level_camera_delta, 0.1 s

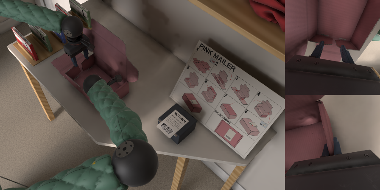R -125 1157 772, 32 90 31, 70 0 -71, 9. L -290 1093 945, 0 100 0, -72 0 -70, 53. Base. Camera 1185, 0 82 57, 100 0 0

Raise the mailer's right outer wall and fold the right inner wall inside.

R508498491501500498498 L492486505500487500500 B500500500
